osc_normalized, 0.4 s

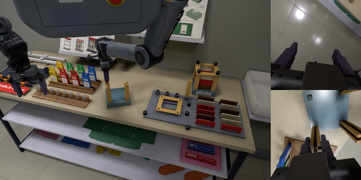R 421 17 921, 0 1 -100, -100 -8 0, 27. L 150 320 1050, 0 0 -100, 0 -100 0, 94. Base. Camera -544 -45 1555, 79 -9 -61, -12 -99 -1

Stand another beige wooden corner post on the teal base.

[-0.002, -0.001, -0.057, 0.000, 0.000, 0.000, 0.99, 0.000, 0.000, 0.000, 0.000, 0.000, 0.000, -1.00, 0.000, 0.000, 0.000]
